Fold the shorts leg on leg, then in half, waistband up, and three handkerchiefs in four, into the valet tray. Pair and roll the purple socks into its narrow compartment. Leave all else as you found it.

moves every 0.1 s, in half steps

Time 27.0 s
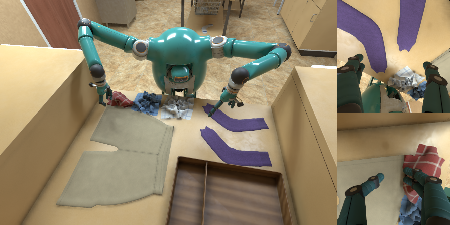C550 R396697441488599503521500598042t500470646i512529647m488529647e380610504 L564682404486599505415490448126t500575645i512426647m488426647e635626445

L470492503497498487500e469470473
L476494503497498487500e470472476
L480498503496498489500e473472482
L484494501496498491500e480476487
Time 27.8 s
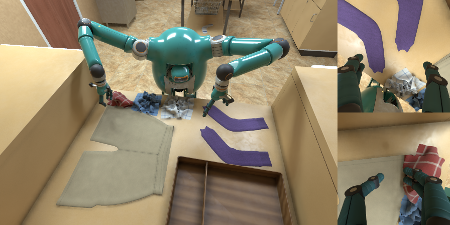C550 R396697441488599503521500598042t500470646i512529647m488529647e380610504 L557679405499600500416500445126t500575645i512426647m488426647e625616438

Le496492500
hold
hold
hold
hold
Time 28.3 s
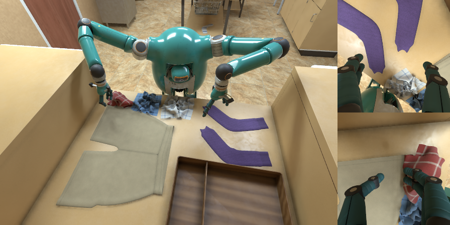C550 R396697441488599503521500598042t500470646i512529647m488529647e380610504 L557680405500600500416500446126t500575645i512426647m488426647e624615438

R500500500 L476500499500490500500t500496500i500503500m500503500
R498502499t500501500 L453502496500482500500t500494502i500505502m500505502
L439504496500478500500t500497500i500503500m500503500
R497504501i500499500m500499500 L437506495500478500500t500493500i500508500m500508500
